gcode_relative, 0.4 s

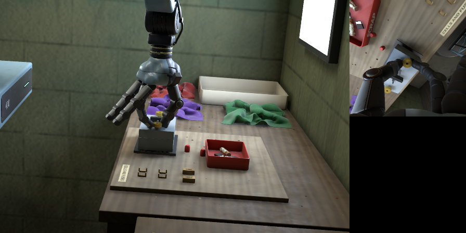R 503 276 905, 0 0 -100, -91 -41 0, 20, tips 0 -24 176, 30 127 155, 0 20 177, -30 123 158. Camera 444 -1261 1326, 7 96 -26, 100 -5 7

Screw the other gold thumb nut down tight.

G91 G1 X0.6 Y-0.3 Z0.4 A0.1 B0.0 C-43.9 S5.5
